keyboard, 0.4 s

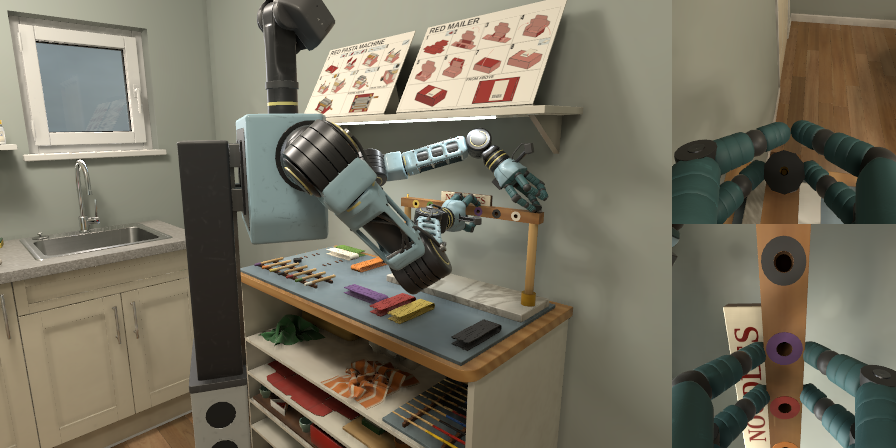R 374 221 1236, 70 -1 71, 1 100 1, 21, tips 19 -18 131, 19 19 131, -19 19 131, -19 -18 130. L 509 180 1112, 56 65 -51, -67 0 -74, 0, tips 19 13 126, 19 -4 123, -19 -20 130, -19 21 130. Base. Camera 1368, 0 20 98, 100 2 0

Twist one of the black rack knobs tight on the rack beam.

R> a1 w1 x15 L> w6 q47 z45 thumb 0 6 1 index 0 -7 1 middle 0 -9 2 ring 0 9 2
